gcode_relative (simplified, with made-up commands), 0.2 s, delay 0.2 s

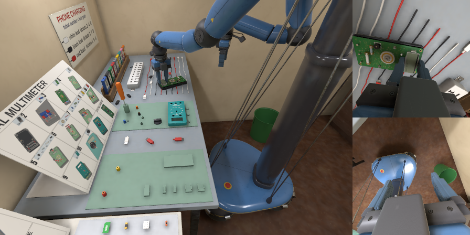R 266 -250 99, 0 0 -100, 0 -100 0, 94. L 561 -41 36, 0 0 -100, 70 72 0, 33. Base. Camera 153 751 509, 30 -70 -65, -93 -36 -4

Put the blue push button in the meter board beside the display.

T2 G91 G1 X-1.2 Y1.5 Z2.8 A0.0 B-0.1 C-0.2 S31.2
